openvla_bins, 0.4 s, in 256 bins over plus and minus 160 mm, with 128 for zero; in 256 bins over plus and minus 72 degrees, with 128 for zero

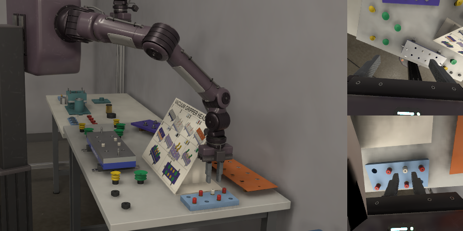R 138 219 1534, -4 97 23, 94 -4 35, 28. L -246 -348 2036, -4 97 23, 64 21 -74, 110. Base. Camera 640, 4 -97 -23

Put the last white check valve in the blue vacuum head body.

127 152 134 128 128 128 64 128 128 128 128 128 128 255 128 128 128
